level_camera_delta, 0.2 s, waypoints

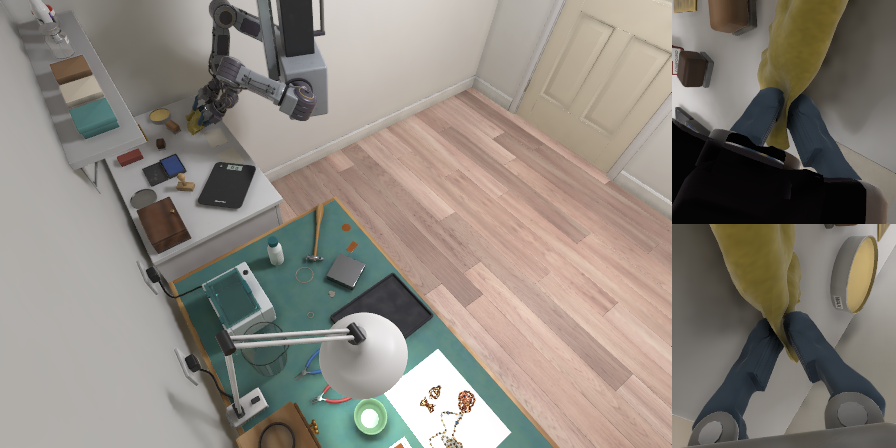R -625 1084 1438, -73 64 -24, -58 -77 -27, 2. L -580 1083 1336, -78 62 -8, 58 77 27, 2. Base. Camera 1182, 0 81 59, 100 1 0

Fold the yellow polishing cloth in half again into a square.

R519518508499500502499 L518518508498500502504 B500500500
